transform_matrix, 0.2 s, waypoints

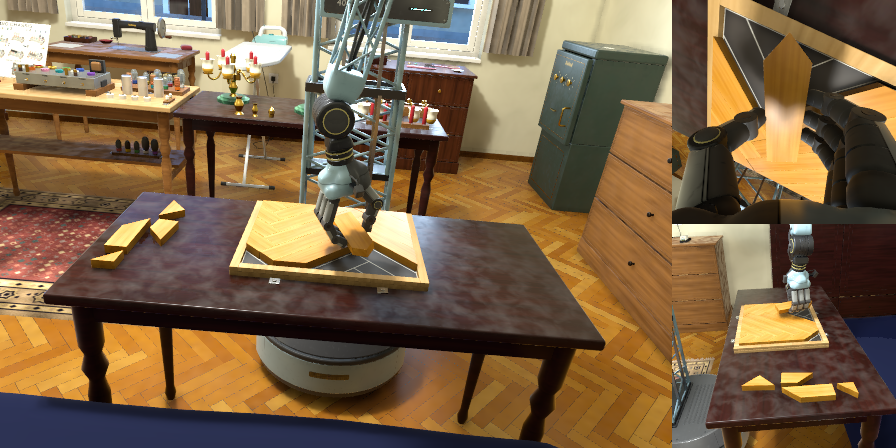R 586 14 89, -9 24 -97, 32 -91 -25, 47, tips 0 -35 175, 30 35 178, 0 35 178, -30 35 178. Camera 1653 -26 612, -90 0 -43, -4 100 8
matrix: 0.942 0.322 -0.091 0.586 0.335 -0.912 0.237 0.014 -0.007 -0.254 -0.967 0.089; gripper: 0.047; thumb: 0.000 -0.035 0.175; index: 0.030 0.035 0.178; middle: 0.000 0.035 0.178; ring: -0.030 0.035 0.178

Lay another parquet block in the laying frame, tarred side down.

matrix: 0.818 0.551 -0.162 0.601 0.575 -0.788 0.219 0.060 -0.007 -0.273 -0.962 0.085; gripper: 0.032; thumb: 0.000 -0.022 0.172; index: 0.030 0.028 0.176; middle: 0.000 0.028 0.176; ring: -0.030 0.028 0.176
